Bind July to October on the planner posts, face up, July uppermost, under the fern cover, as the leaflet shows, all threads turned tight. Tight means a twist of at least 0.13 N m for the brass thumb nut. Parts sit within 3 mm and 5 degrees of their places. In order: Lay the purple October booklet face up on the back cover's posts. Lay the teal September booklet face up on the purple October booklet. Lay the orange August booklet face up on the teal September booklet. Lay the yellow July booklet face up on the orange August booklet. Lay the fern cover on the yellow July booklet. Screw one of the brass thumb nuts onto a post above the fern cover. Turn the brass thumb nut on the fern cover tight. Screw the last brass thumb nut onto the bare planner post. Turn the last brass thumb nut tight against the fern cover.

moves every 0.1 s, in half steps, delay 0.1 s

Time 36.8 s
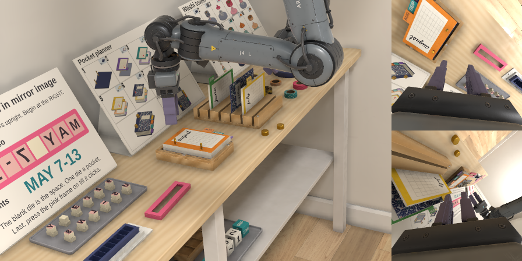C525 R541654671444550434556465425020e618563753 L473653595500600500495500400042e556609559

R511500578541468508500
R503508575541468508500
R495510563534472507500
R492510550527480506500
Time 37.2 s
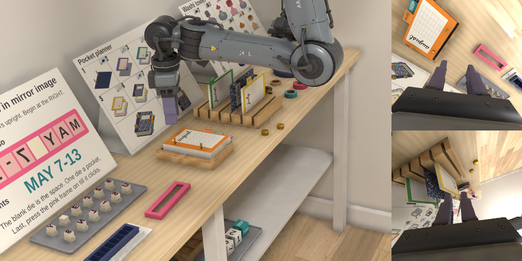C525 R544653688456567440575491435020e620551757 L473653595500600500495500400042e556609559

R494508527514490502500
hold
hold
R500500500500500500500
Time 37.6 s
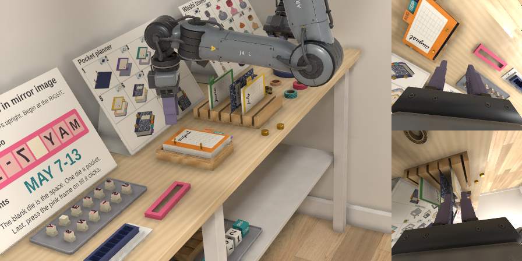C525 R543655695460573445581500442020e619550758 L473653595500600500495500400042e556609559

R499500498500498500500
R490508493500494500500
R481520487500490500500
R475528478500488500500e456532500
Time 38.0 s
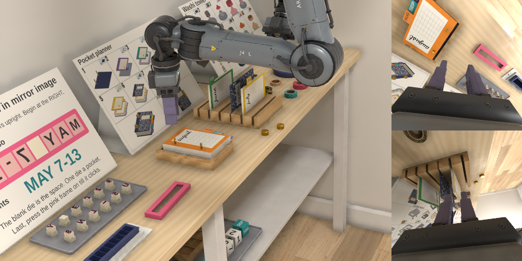C525 R542656694462573443583500445020e618551758 L473653595500600500495500400042e556609559

R473532475500488500500
R478534475500492500500
R484534474
R489528476
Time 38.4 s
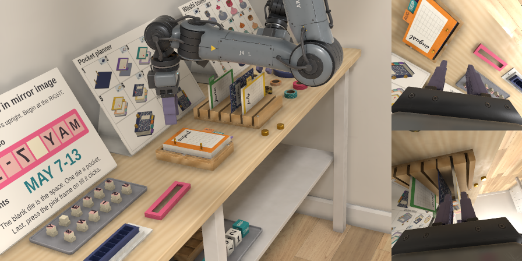C525 R537663689466573441587500451020e609559757 L473653595500600500495500400042e556609559

R492520482500500500480
R493512490
R497506497
R499502498
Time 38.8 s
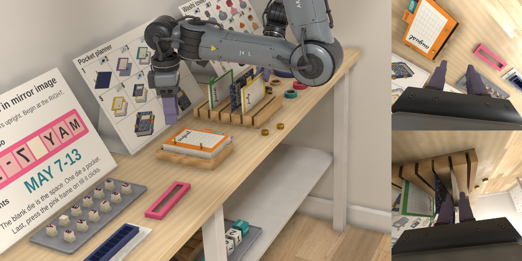C525 R535667686466573441587500451007e605563756 L473653595500600500495500400042e556609559

hold
hold
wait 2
R500478500
R500454500
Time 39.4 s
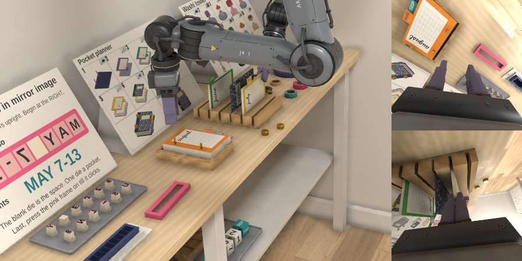C525 R535667686466573441587500450005e605564756 L473653595500600500495500400042e556609559

R500438500
R499434498497502499500
R493454485488510497500
R487482471475518494500
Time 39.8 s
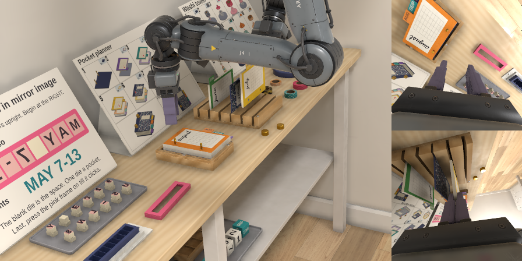C525 R535654685465573441586499449005e609557758 L473653595500600500495500400042e556609559

R480498454465526491500
R476504447463532490500
R476510445463534490500
R474512442460534489500e492548477
